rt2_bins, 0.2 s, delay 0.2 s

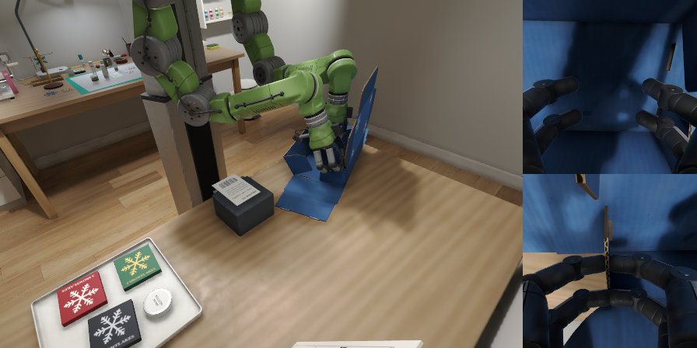R 523 -109 61, 43 0 -90, 0 100 0, 0, tips 19 -8 131, 18 5 131, -18 5 129, -18 -5 129. L 466 54 45, 1 0 -100, 1 100 0, 59, tips 18 38 139, 18 -37 139, -18 -36 139, -18 36 139. Base. Camera 667 -797 554, -40 70 -59, 89 46 -6

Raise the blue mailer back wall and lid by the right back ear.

0 128 128 128 128 128 128 255 128 128 128 128 128 128 128 128 128 128 128 128 129 154 137 128 128 128 173 128 128 129 128 129 128 128 130 127 128 125 127 128 128 128
